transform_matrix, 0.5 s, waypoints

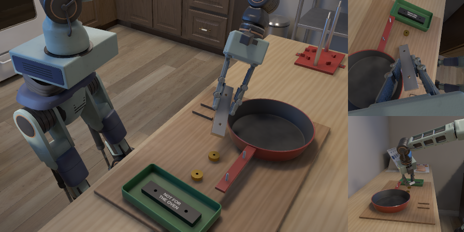R 560 -21 133, -8 -53 -84, -91 -31 28, 33. Camera 763 -743 642, -35 72 -60, 90 45 1
matrix: 0.414 -0.907 -0.080 0.560 -0.788 -0.313 -0.530 -0.021 0.456 0.282 -0.844 0.133; gripper: 0.033

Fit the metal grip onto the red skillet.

matrix: -0.071 -0.992 -0.106 0.586 -0.647 0.127 -0.752 -0.050 0.759 0.015 -0.650 0.133; gripper: 0.024
